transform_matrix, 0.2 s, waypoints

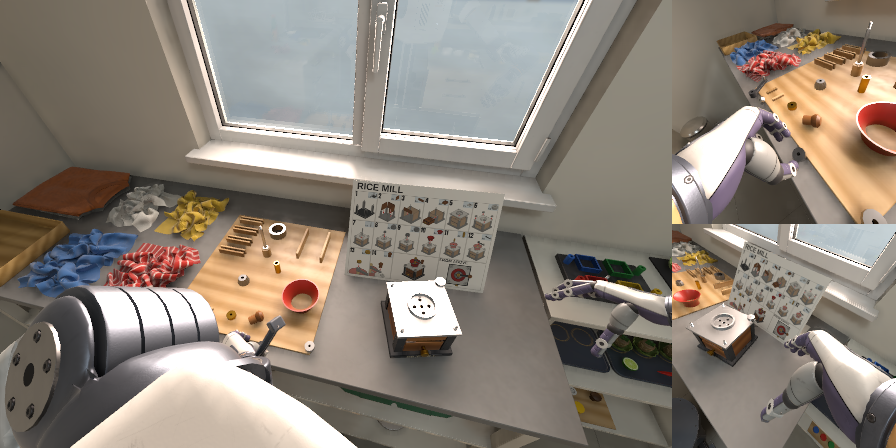R 632 -102 223, -34 26 -90, 61 79 0, 96, tips 15 -12 123, 21 106 124, 4 106 125, -13 107 122, -28 104 102. L 196 407 54, 40 16 -90, 28 -96 -5, 40, tips 15 -19 124, 23 -74 126, 6 -75 125, -10 -40 66, -21 -39 60. Base. Camera 111 56 754, 53 49 -69, 68 -74 0
right matrix: -0.713 0.611 -0.345 0.632 0.551 0.792 0.264 -0.102 0.434 -0.002 -0.901 0.223; gripper: 0.096; thumb: 0.015 -0.012 0.123; index: 0.021 0.106 0.124; middle: 0.004 0.106 0.125; ring: -0.013 0.107 0.122; little: -0.028 0.104 0.102
left matrix: 0.874 0.280 0.397 0.196 0.234 -0.959 0.163 0.407 0.426 -0.049 -0.903 0.054; gripper: 0.040; thumb: 0.015 -0.019 0.124; index: 0.023 -0.074 0.126; middle: 0.006 -0.075 0.125; ring: -0.010 -0.040 0.066; little: -0.021 -0.039 0.060
base: 0.000 0.000 0.000

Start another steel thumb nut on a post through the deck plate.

left matrix: 0.874 0.280 0.397 0.198 0.233 -0.959 0.162 0.406 0.426 -0.049 -0.904 0.054; thumb: 0.015 -0.020 0.124; middle: 0.006 -0.074 0.125; ring: -0.010 -0.041 0.065
